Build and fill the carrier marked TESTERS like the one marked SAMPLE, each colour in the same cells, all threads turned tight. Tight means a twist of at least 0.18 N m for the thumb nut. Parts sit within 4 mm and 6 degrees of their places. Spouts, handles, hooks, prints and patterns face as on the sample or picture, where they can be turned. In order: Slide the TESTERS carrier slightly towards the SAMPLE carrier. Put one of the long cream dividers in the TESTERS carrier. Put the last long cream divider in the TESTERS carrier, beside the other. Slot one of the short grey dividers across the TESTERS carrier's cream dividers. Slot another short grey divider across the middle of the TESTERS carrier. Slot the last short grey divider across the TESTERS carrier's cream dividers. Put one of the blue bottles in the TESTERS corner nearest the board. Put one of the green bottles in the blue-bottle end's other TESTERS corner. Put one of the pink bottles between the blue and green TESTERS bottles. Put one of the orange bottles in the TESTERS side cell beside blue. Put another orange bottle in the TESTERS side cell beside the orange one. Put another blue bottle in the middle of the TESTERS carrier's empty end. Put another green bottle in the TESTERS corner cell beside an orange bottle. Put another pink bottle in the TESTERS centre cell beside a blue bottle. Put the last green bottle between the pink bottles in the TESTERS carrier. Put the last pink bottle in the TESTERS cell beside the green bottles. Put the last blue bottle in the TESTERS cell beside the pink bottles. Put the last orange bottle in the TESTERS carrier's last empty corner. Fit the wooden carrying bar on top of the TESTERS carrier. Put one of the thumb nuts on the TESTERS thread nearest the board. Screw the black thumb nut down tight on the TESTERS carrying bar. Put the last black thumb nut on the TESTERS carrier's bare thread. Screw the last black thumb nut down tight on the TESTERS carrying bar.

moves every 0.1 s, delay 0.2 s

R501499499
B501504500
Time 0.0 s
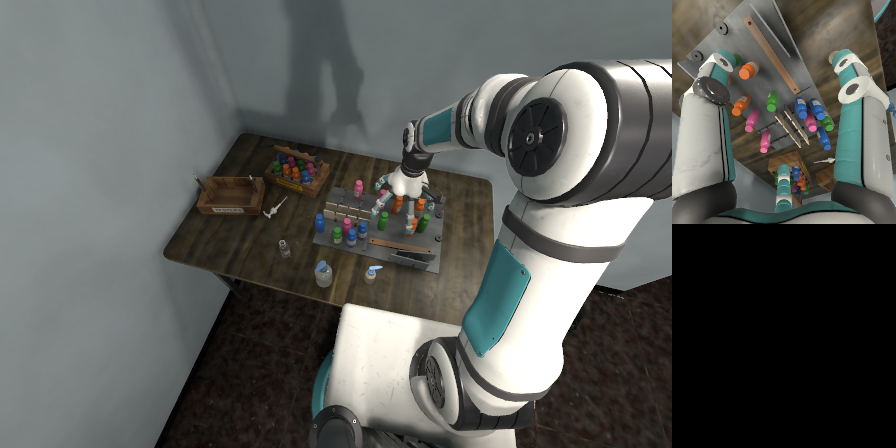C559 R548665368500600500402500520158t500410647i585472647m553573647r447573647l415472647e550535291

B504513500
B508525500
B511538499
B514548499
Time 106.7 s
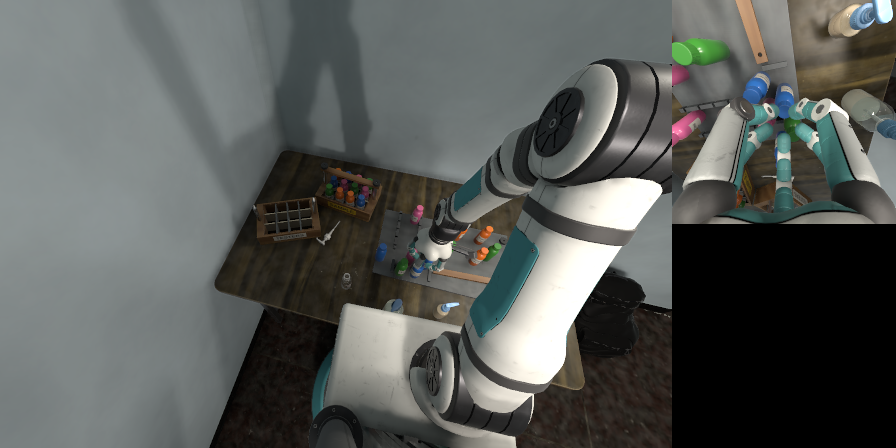C559 R569695337500600500402500482030t500477647i521493646m513519646r487518646l479493646e561540298

R500517499
R500510499
hold
hold
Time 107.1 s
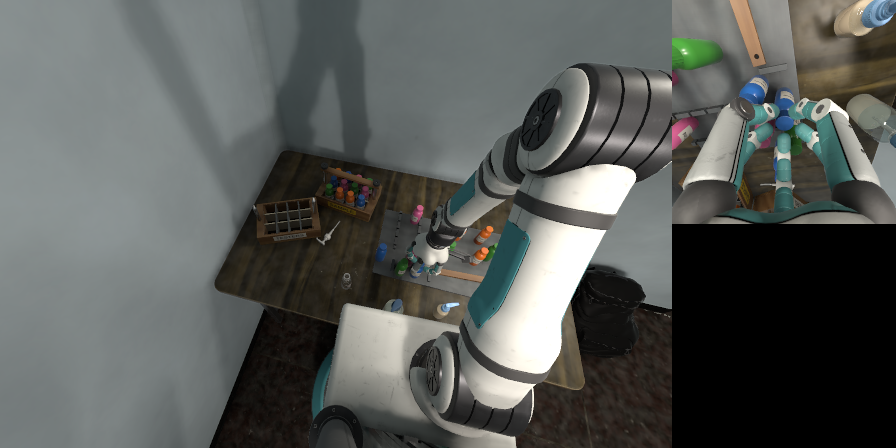C559 R569703337500600500402500482030t500477647i521493646m513519646r487518646l479493646e562544305

hold
Rt500502500i499500500m499499500r501499500l501500500
Rt500506500i496501500m498496500r503497500l504501500
hold
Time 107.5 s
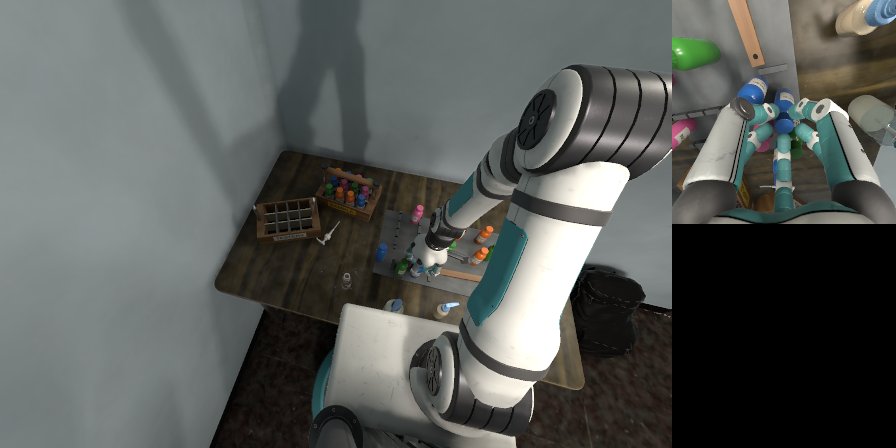C559 R569704337500600500402500482029t500477647i521493646m513518646r487518646l479493646e562544305

Rt500506500i495502500m497496500r503496500l504502500
Rt500506500i495502500m497496500r502496500l504502500
Rt500501499i499500500m500500499r499500500l504502500
Rt500503499i498501499m499498499r501498499l501500500
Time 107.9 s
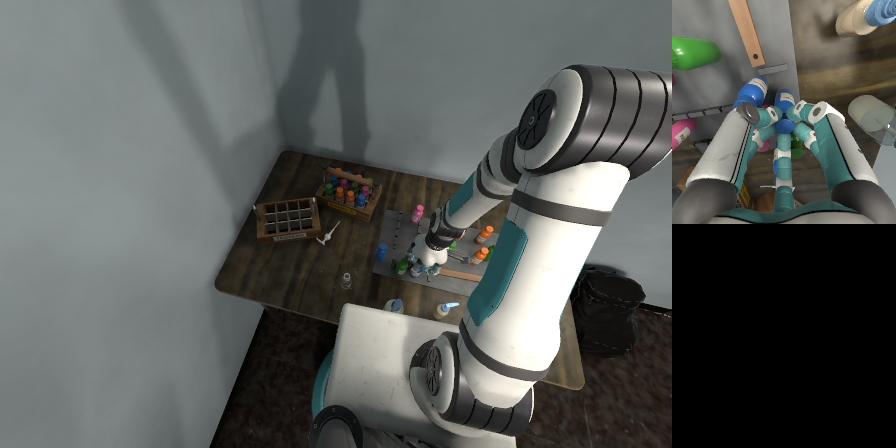C559 R569703337500600500402500482021t500483648i518494647m511516647r489515647l483494647e562544305

Rt500508496i491503495m494492495r506492495l507502496
Rt500513494i484505492m490486492r510487492l513504492
Rt500513493i483505491m490485491r510486491l515505491
R501497499i484505491
R501486499
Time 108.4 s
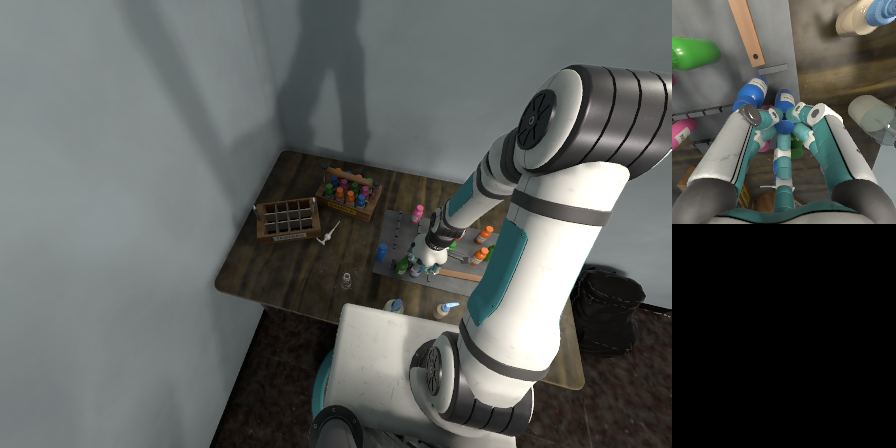C559 R569704337500600500402500482019t500484647i516495647m510515647r490515647l484495646e562544305

R500473499
R499459499
R496450500i484505490m490485490r511486490l515505491
R487449505t500514492i482505489m489484489r512484489l517505490
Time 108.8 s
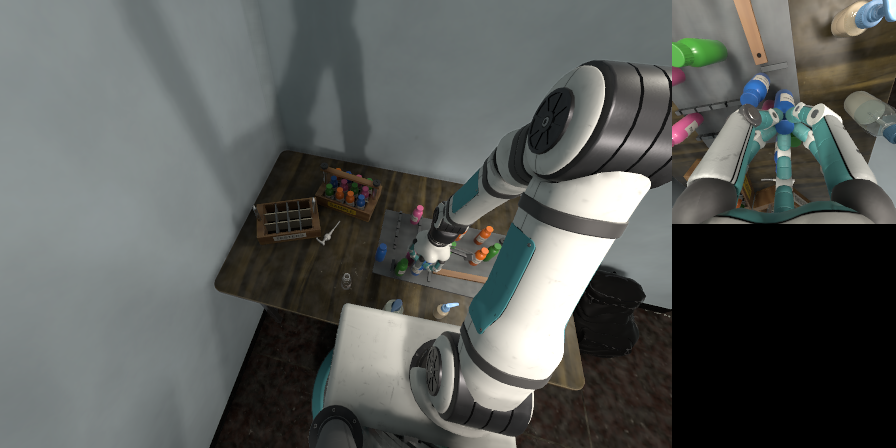C559 R569696337500600500402500482019t500484647i516495647m510515647r490515647l484495646e561541300

R476454510
R465464516
R457474520
R453485522
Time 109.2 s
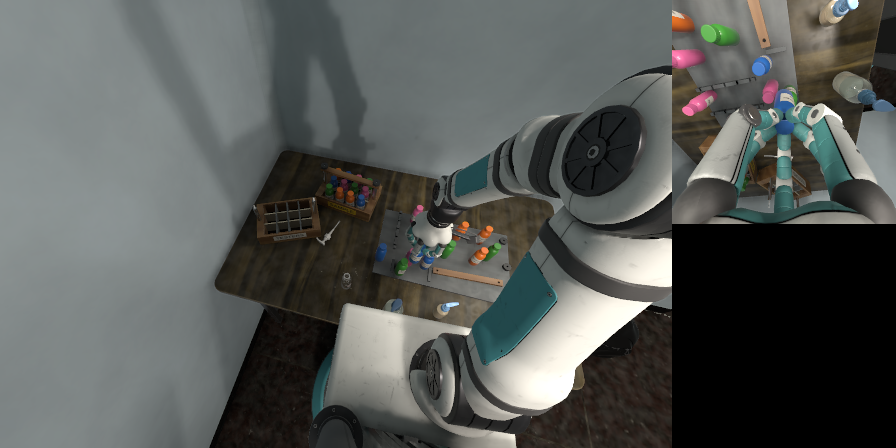C559 R559674342500600500402501482018t500484647i516495647m510515647r490514646l484495646e554531280

R451492523500499501500
R450497523500498501500
R450500522500497501500
R450501522500497501500
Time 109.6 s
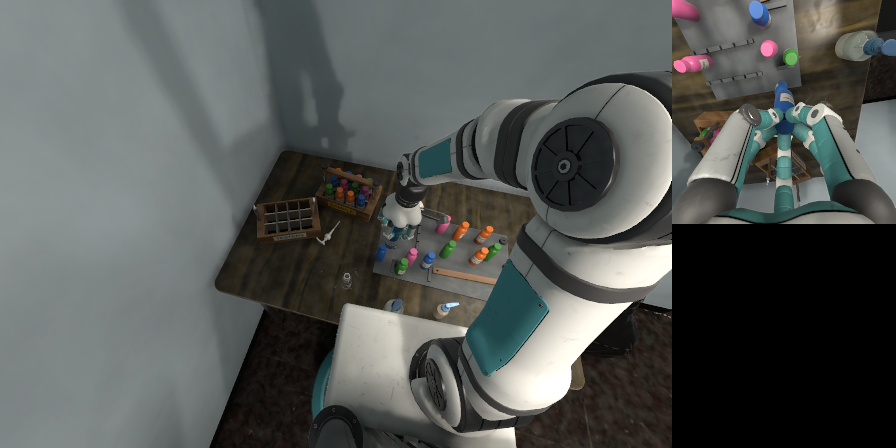C559 R538670351501600500402501481018t500484647i516495647m510515647r490514646l484495646e547532283

R450501523500497501500
R450501523501497501500
R450501522501497501500
R450501522500497501500
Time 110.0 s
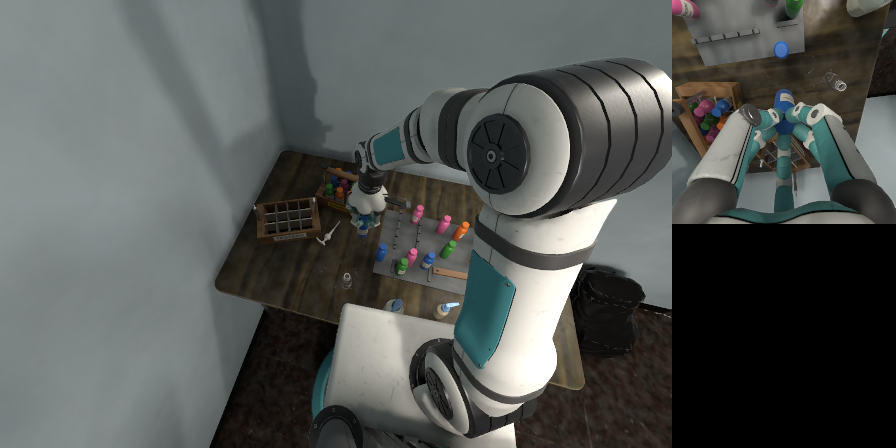C559 R519670360501600500403500477018t500484647i516495647m510515647r490514646l484495646e541535290

R450501522500497500500
R450501523501497500500
R450501523501497501500
R452502522500497501500
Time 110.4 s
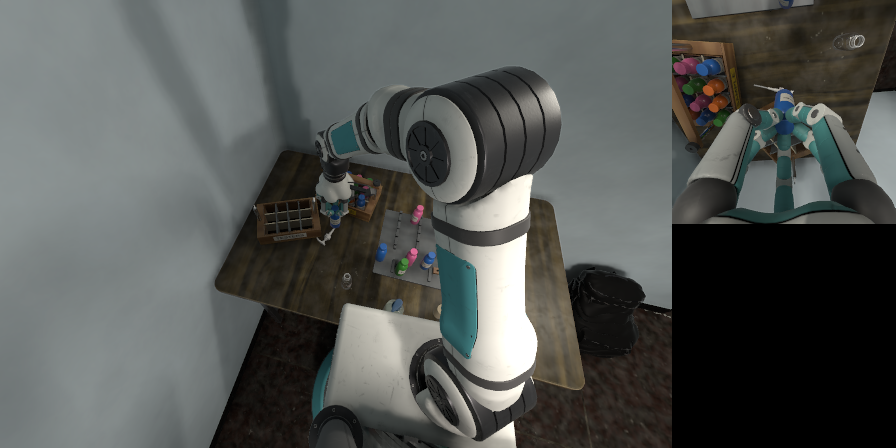C559 R497671370501600500404501473018t500484647i516495647m510515647r490514646l484495646e531542298

R456505520500498501500
R467512514501498501500
R480516508
R492511503
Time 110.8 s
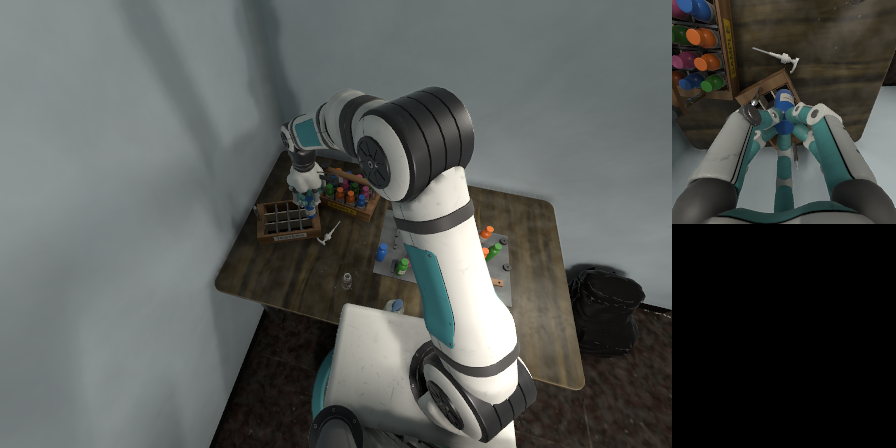C559 R477673380501600500405501469018t500484647i516495647m510515647r490514646l484495646e521552306

R498503500
hold
hold
hold
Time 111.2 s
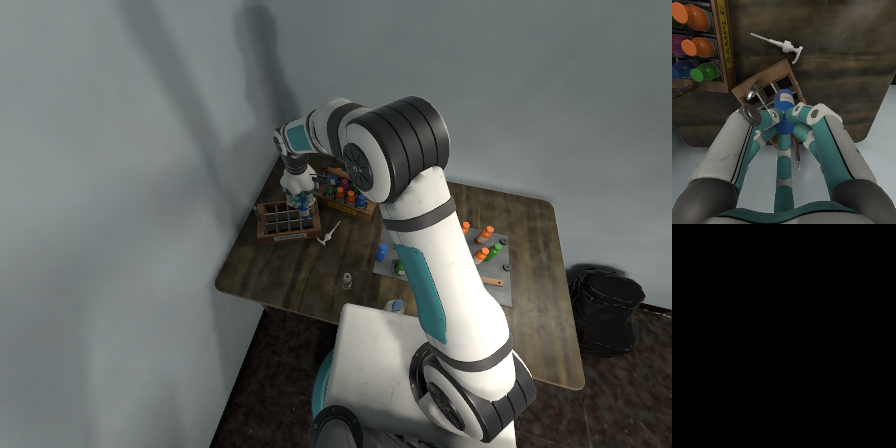C559 R473678381500600500405500468018t500484647i516495647m510515647r490514646l484495646e517556309

hold
R502510499500501500500
R502523499
R502534499
R501538499
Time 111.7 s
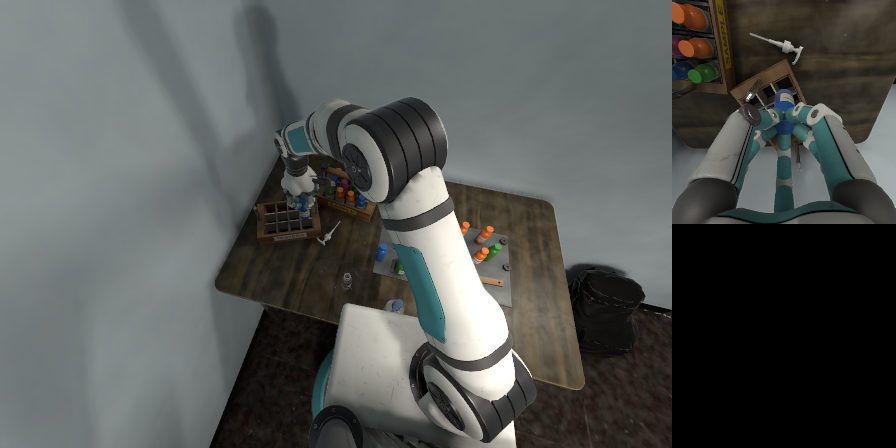C559 R474683381500600500405500469018t500484647i516495647m510515647r490514646l484495646e516559311

R501538499
R501533499
R501525499i483506489r512485489l516506490
R501517498
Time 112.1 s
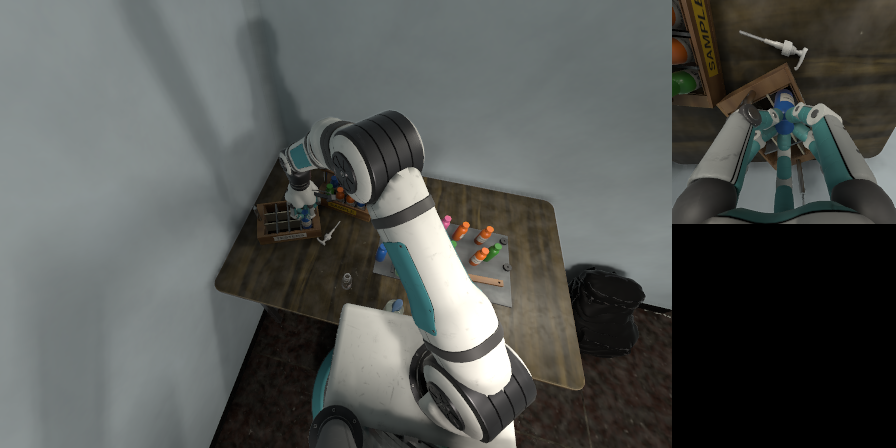C559 R474699381500600500405500469018t500484647i516495647m510515647r490514646l484495646e513567316

R501508498
hold
hold
hold
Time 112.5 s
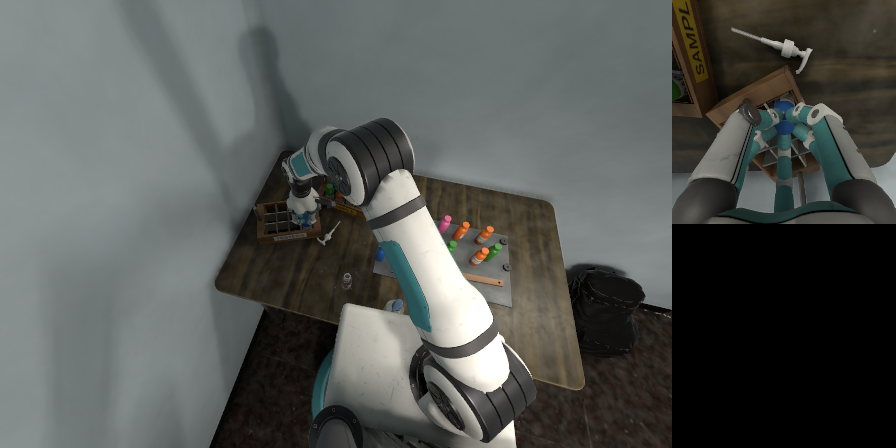C559 R474704381500600500405500469020t500484647i517495647m511515647r490515647l484495646e512570318

Rt500507496i491503495m494492495r506492495l509503495
Rt500499500i499500500m500499500r500499500l501500500
Ri501500500m500501500r500501500l499500500
Rm500501500r500501500
Rt500500499i501500499m500501499r500501499l499500499
Rt500499499m501501499r499501499
Rt500496500i503499500m502503500r498503500l496499500
Rt500496500i503499500m503503500r498503500
Rt500498500m501502500r499502500l498499500
Rt500499500i501500500m500499500r500499500
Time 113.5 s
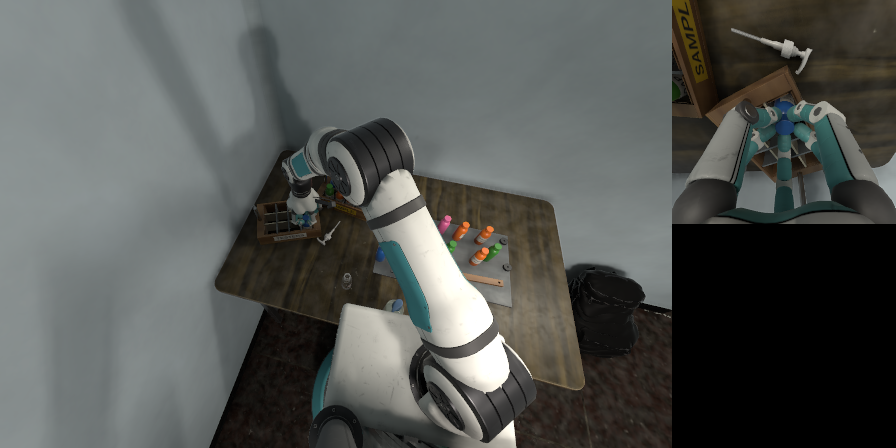C559 R474704381500600500405500469026t500480647i519494646m512518647r488518646l481494646e512570318

R500491499
R501479499
R510469497l500500501
R526467494500501500500i500499500
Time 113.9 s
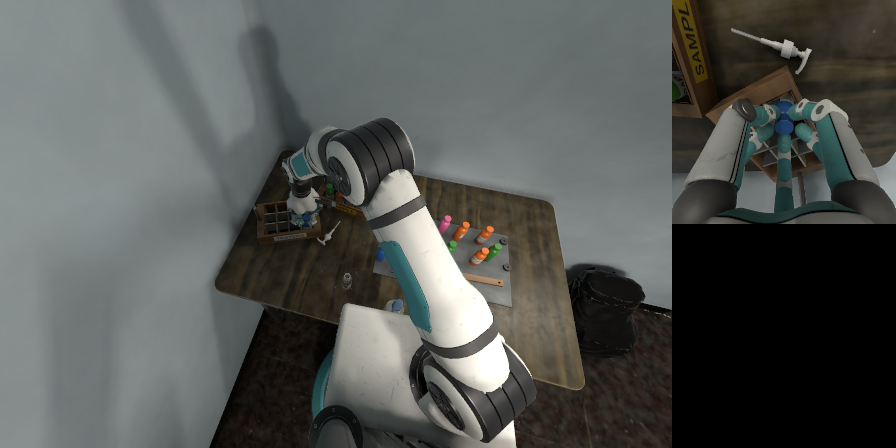C559 R474702381500600500405500469028t500479647i521494646m513518647r487518646l480494646e513568316

R540474491500502500500
R549486489500502500500
R553495488499502500500
R554499489499503500500
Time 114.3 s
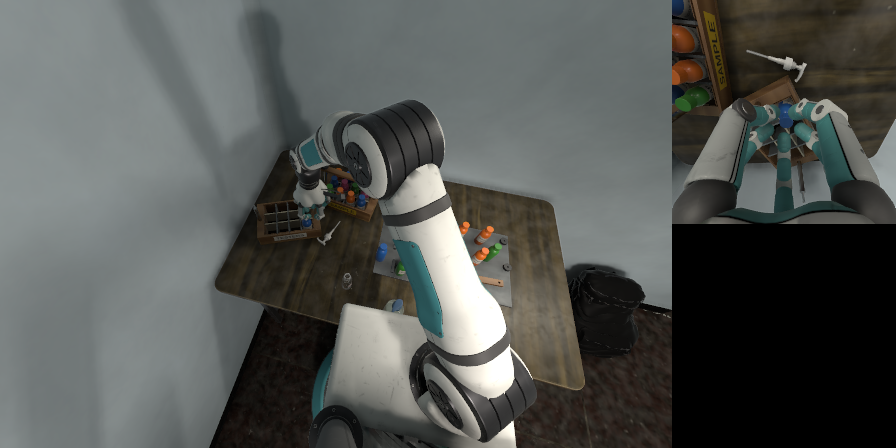C559 R483691379500600501404500470027t500479647i521493646m513518647r487517646l479494647e520559313

R553499488500503500500
R553498488500503499500
R554498488500503499500
R554499488
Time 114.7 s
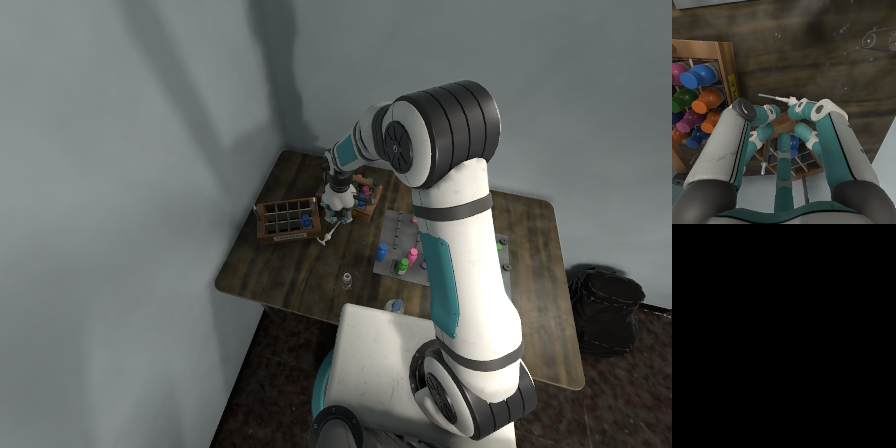C559 R508690374499600500403499475027t500479647i521493646m513518647r487517646l480494647e533550309

R553499488500502500500
R553499488500503500500
R553499488500503499500
R553499488500503499500
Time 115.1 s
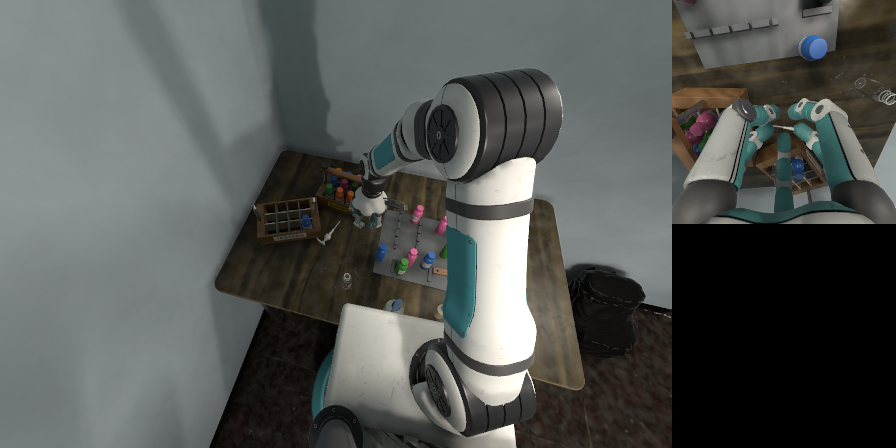C559 R531690369499600500402499478027t500479647i521493646m513518647r487517646l480494647e544546307

R553499488
R554499488500502499500
R554499487500503499500
R553499488500503500500
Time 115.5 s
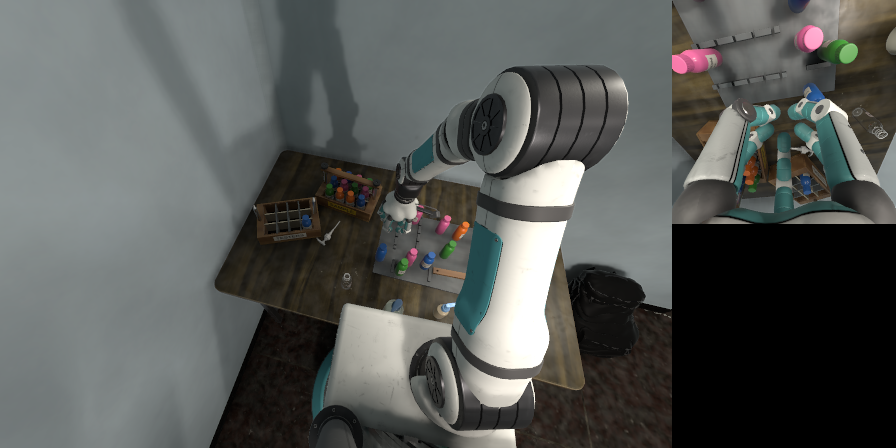C559 R554690364500600500402500482027t500479647i521493646m513518647r487517646l480494647e554544305

R553499488500503500500
R553499488500503499500
R552499488500502499500
R551501489500502499500
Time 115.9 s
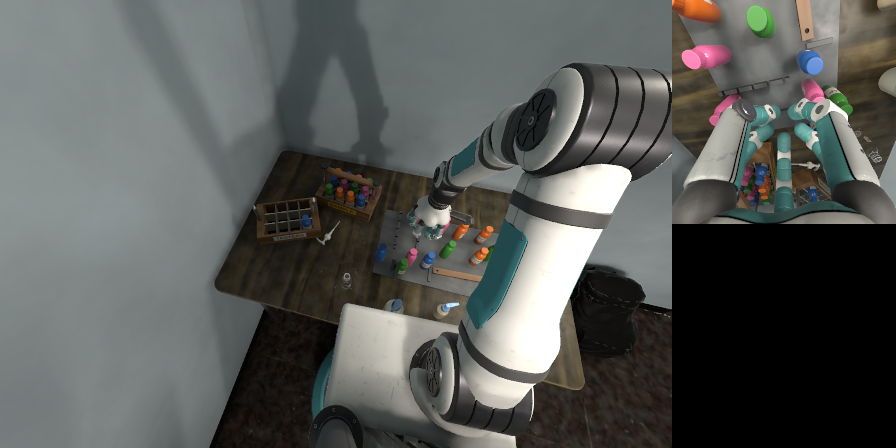C559 R576690360499600500401499486027t500479647i521493646m513518647r487517646l480494647e565543303

R544506490
R531514492
R517515496
R506508498
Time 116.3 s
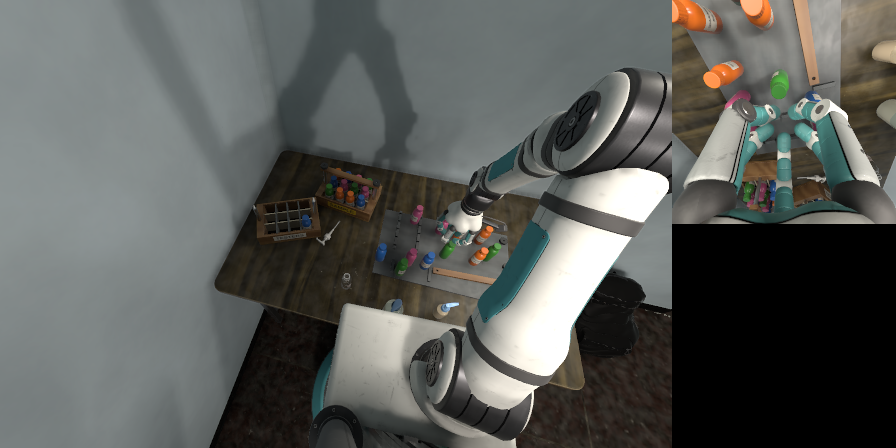C559 R596692355500600500401500489027t500479647i521493646m513518647r487517646l480494647e574546303

hold
hold
hold
hold
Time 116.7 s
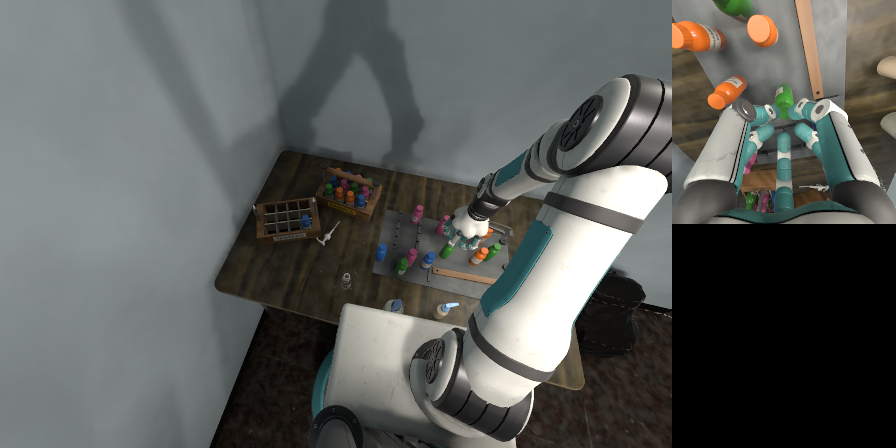C559 R599695355500600500401500488027t500479647i521493646m513518647r487517646l480494647e575547304

R500509499t500499500i501500500m500501500r499501500l499499500
R500518499
R500521500t500499500
R501517500
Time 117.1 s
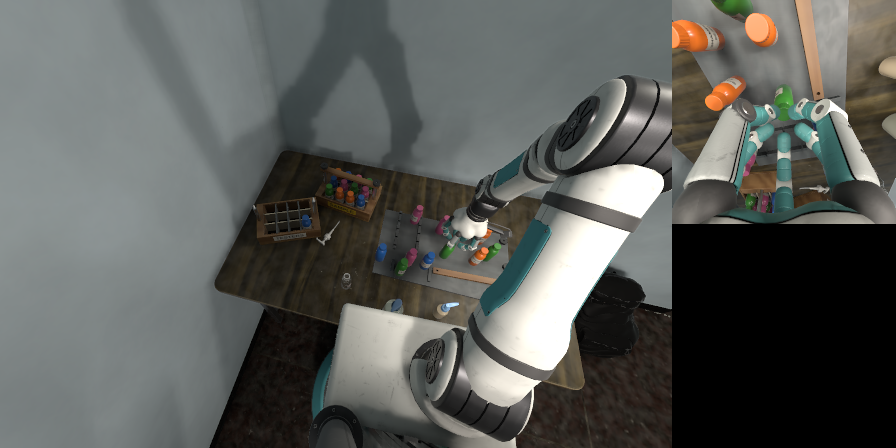C559 R599698355500600500401500488028t500478647i521493646m513518647r487518646l479493647e575548305

R500509499
hold
R500499499
hold
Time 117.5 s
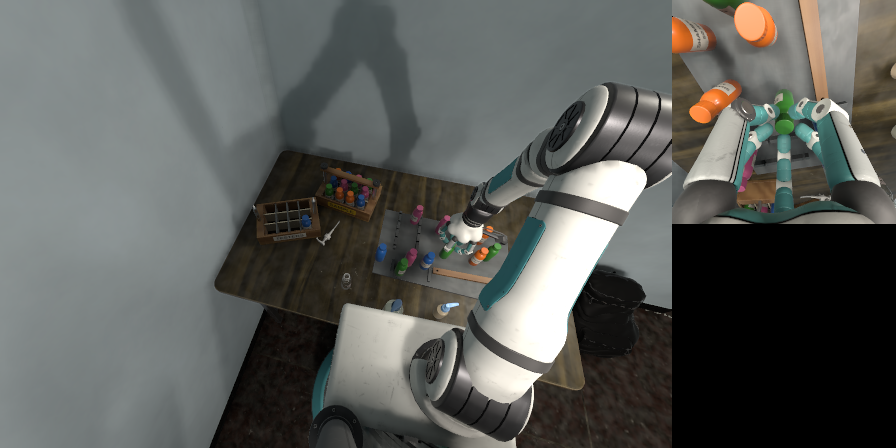C559 R599704355500600500401500488029t500478647i522493646m513518647r487518646l479493647e577552309

Rt500502500i499500500m499498500r501499500l502501500
Rt500506500i496501500m497496500r503496500l505502500
Rl505502500
Rt500506500i495502500m497496500r503496500l506502500
Rt500501500i495502500m500499500r503496500l506502500
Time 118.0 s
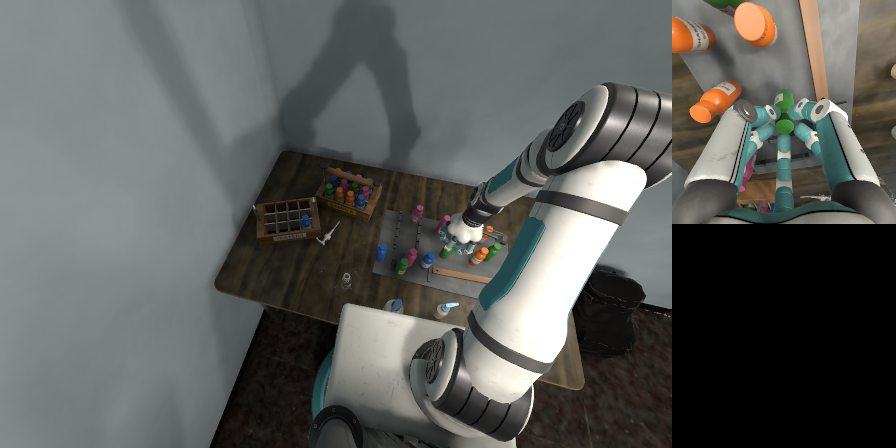C559 R599704355500600500401500488023t500482647i519494647m511516647r488516647l482494647e577552309

Ri495502500r500500499l501500499
Rt500505497i496501497m496494497r503495497l507502496
Rt500511495i489503493m491488493r507490493l513504492
Rt500514493i485505490m489485490r510485490l518506489
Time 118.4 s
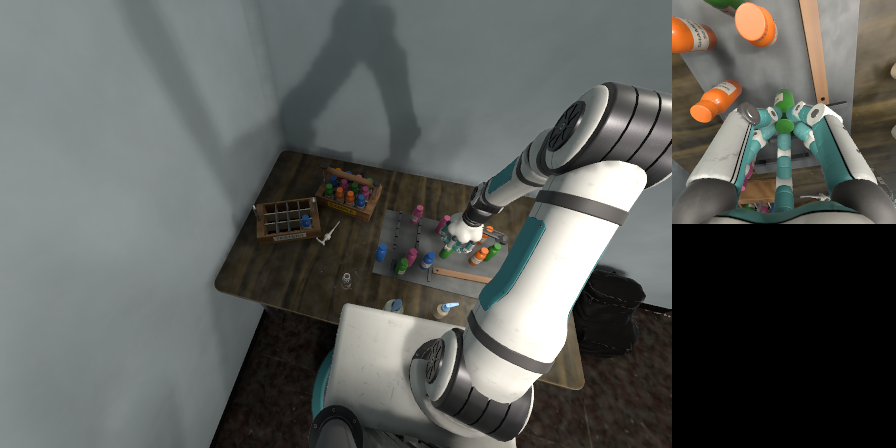C559 R599703355500600500401500488022t500482648i517494648m511516647r489516647l483494648e577552309

Rt500511495i488504493m491488492r508488493l514505492
R500497499t500510495r508489493
R500487499
R498475500l514504492
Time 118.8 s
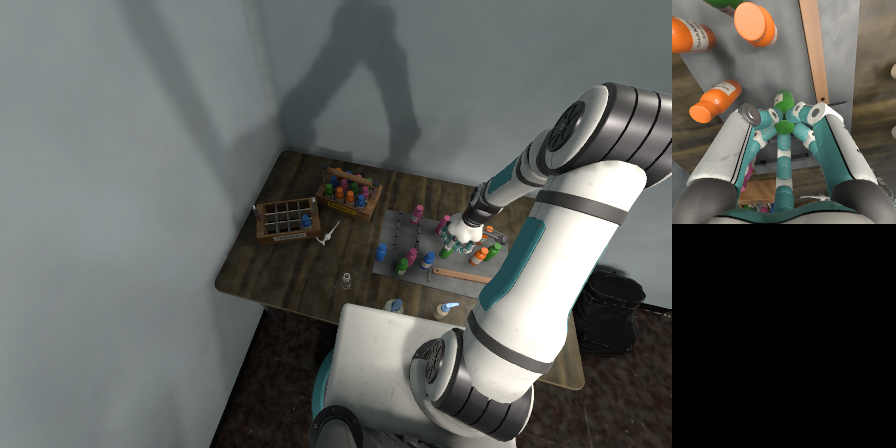C559 R599703355500600500401500488019t500484647i516495646m510515647r490515646l484495647e577552309

R487465504500504500500
R474462508500509501500r508488492l515504492
R467470511500514501500t500512493i486505492m489486490r509486491l517505490
R465480512500518500500t500513493i485506491m488485489r510485490l518505489
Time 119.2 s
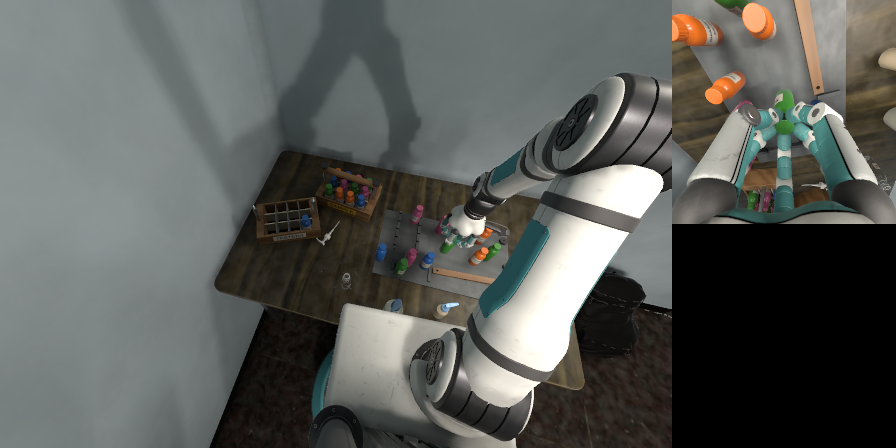C559 R593690357500600500400500495019t500484647i516495646m510515647r490515646l484495647e571544302

R465487512500520500500t500514492i484506490m488484488l519506488
R467489512500520501500r511484490l519506489
R468490511500519501500m488484489
R468490512500519500500
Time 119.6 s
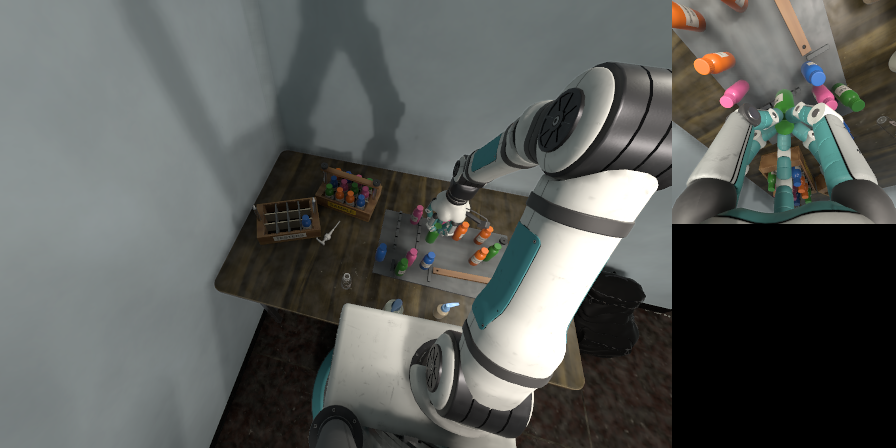C559 R578684362500600500403500522018t500484647i516495646m510515647r490514646l484495647e563541300

R467489511500519500500
R467489511500520501500
R467489511501520501500
R468490511500519501500
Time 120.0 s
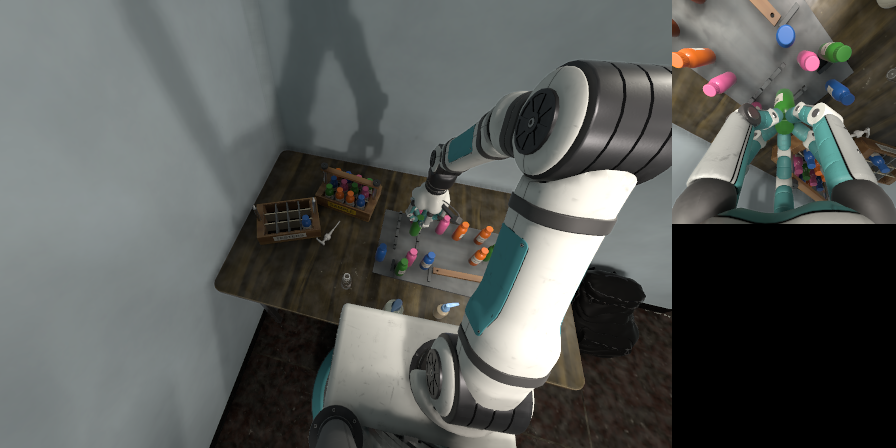C559 R564680368500600500413500549018t500484647i516495646m510515647r490514647l484495647e557541300

R468490511500519500500
R468490512500519500500
R467489511500519501500
R468489511500520501500
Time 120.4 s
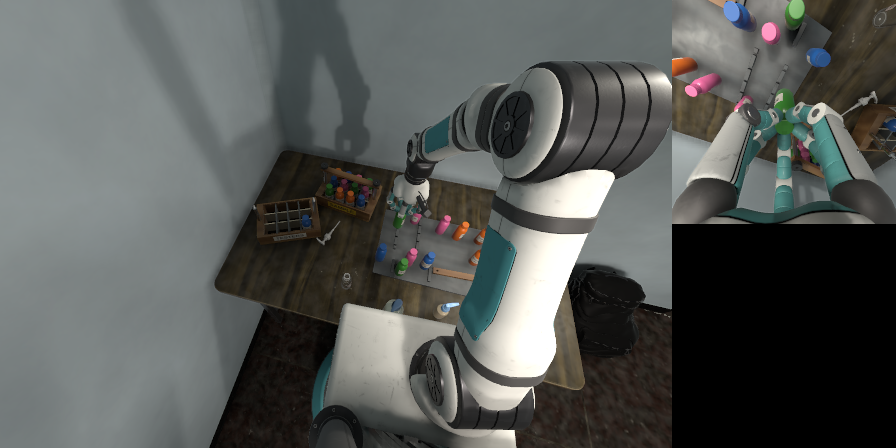C559 R550676373501600500430501572018t500484647i516495646m510515647r490514647l484495647e551541301

R468489511501520501500
R468489511501519500500
R468489511500519500500
R468490511500520501500
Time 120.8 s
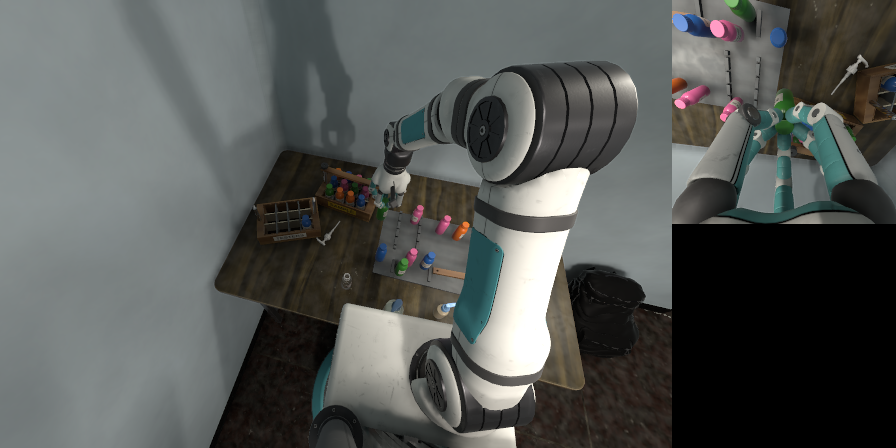C559 R537672378500600500451500587018t500484647i516495646m510515647r490514647l484495647e547541301

R468490511500520501500
R468489511500519501500
R467489511500519500500
R467490511500519500500
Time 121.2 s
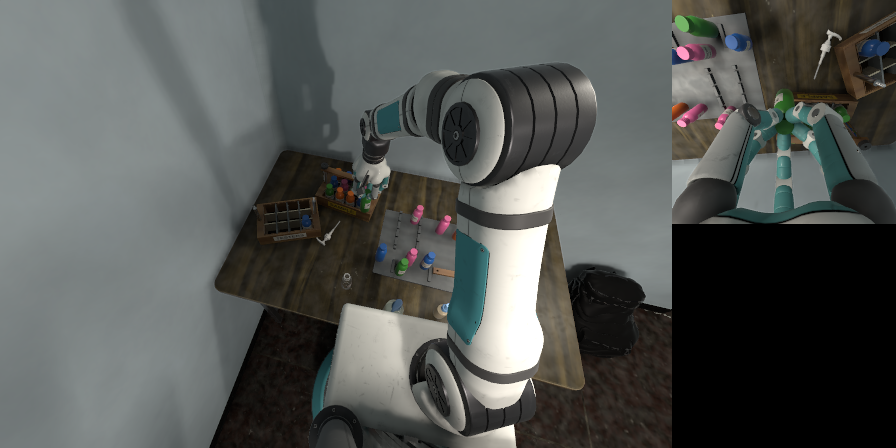C559 R522667384500600500481500598018t500484647i516495646m510515647r490514647l484495647e540544304

R468489511500519500500
R468489511501519501500
R468490511501520501500
R467492511500520501500
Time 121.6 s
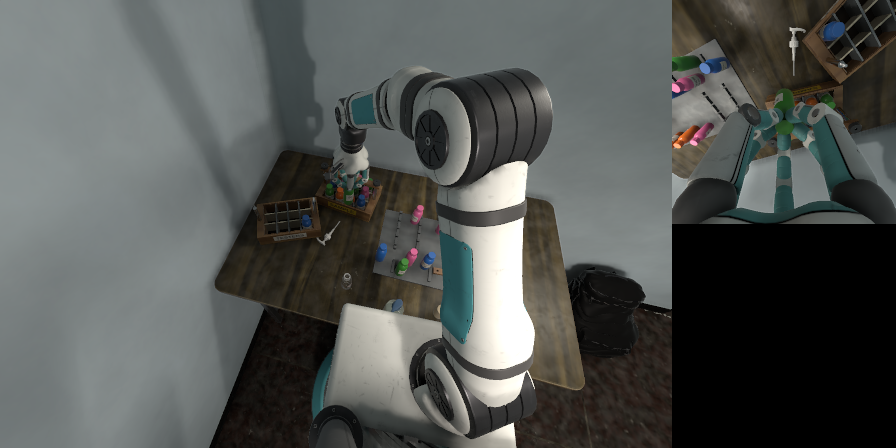C559 R507663389500600500510500600018t500484647i516495646m510515647r490514647l484495647e534547306

R467493511500519500500
R467495512500519500500
R467497512501519500500
R467499511501519501500
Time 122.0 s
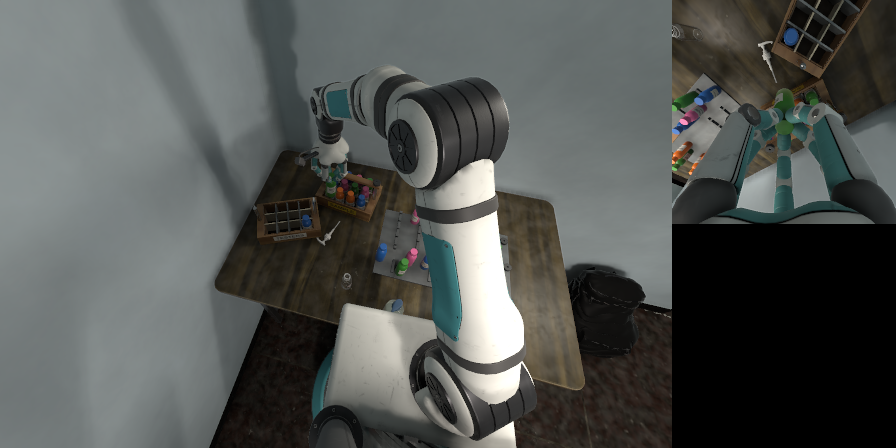C559 R493661394500600500538500593018t500484647i516495646m510515647r490514647l484495647e528552310

R467503511500520501500
R468509511500519501500
R470521510500518500500
R473530509501516500500t500513493m487485489r511484489
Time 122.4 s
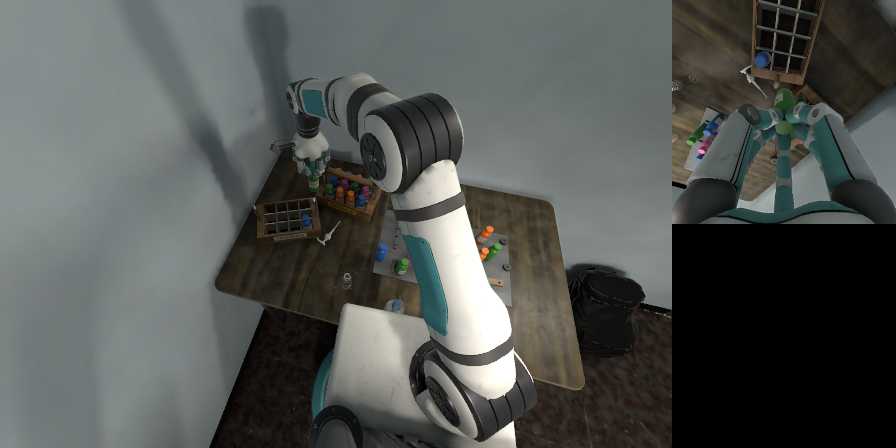C559 R480662399500600500560500580018t500484647i516495646m510515647r490514647l484495647e523558314

R483533505501510500500
R493527502501505501500
R499515500
hold
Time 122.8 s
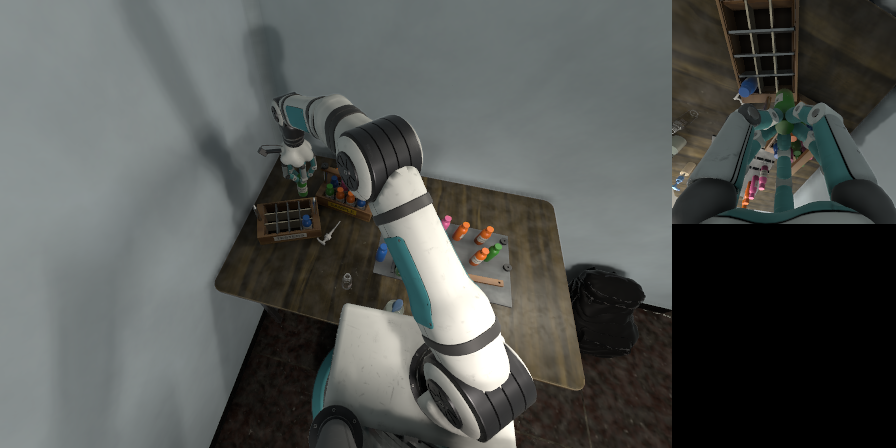C559 R470676403500600500575500567018t500484647i516495646m510515647r490514647l484495647e515572320

R501499498500500500500
hold
hold
hold
hold
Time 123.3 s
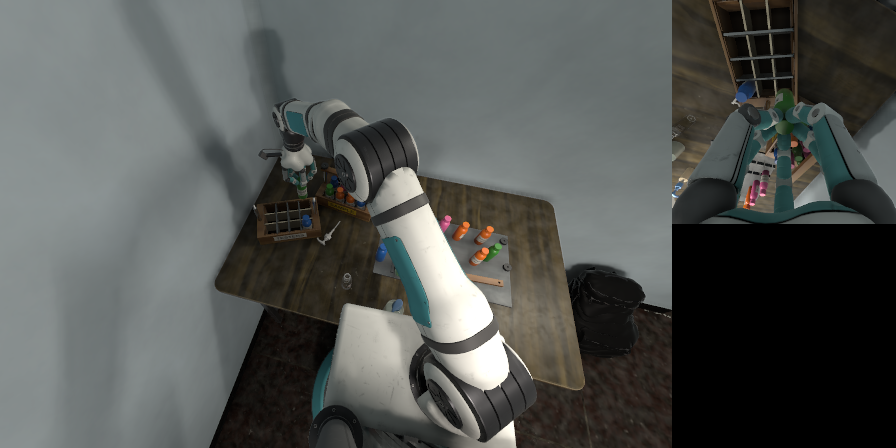C559 R470677403500600500575500566018t500484647i516495646m510515647r490514647l484495647e515572321

hold
hold
R501498499
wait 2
R501498498
R501504498
R500516498500499500500
R500529499
R500537499
R501539499
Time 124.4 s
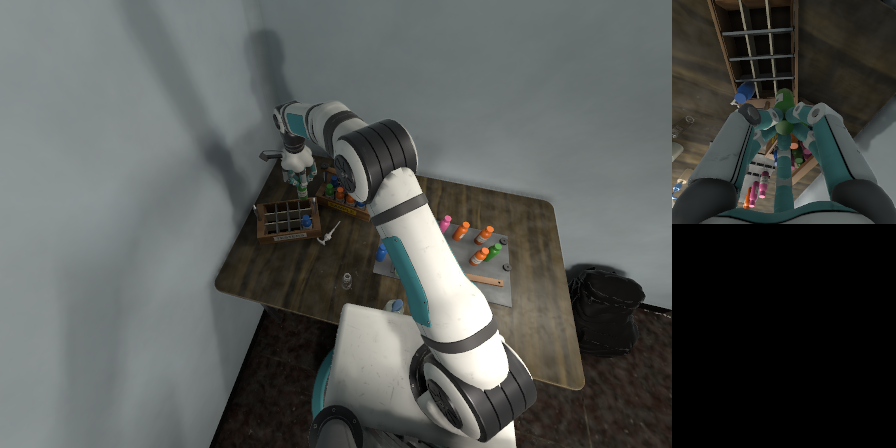C559 R470682403500600500574500567018t500484647i516495646m510515647r490514647l484495647e514576322

R501536499
R501529499
R501521498i485506491m487484488r512484488
R501512499
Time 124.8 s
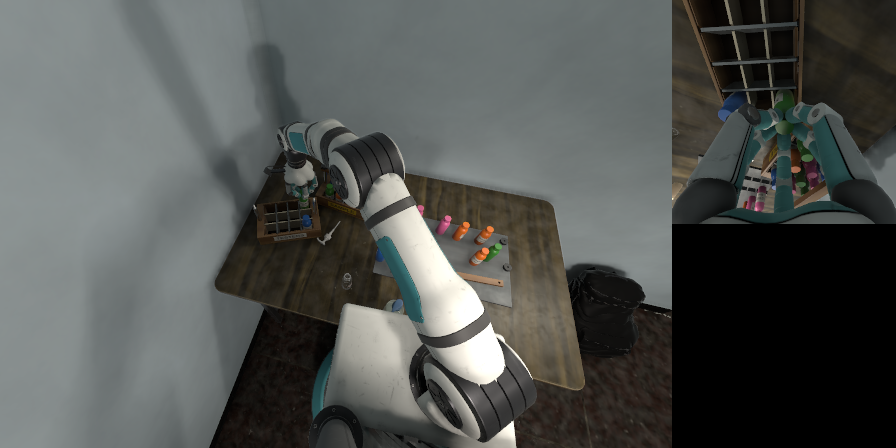C559 R470699403500600500574500567018t500484647i516495646m510515647r490514647l484495647e512585325

hold
hold
hold
R501499499t500510495i488504494m490488492r509488492l514505492
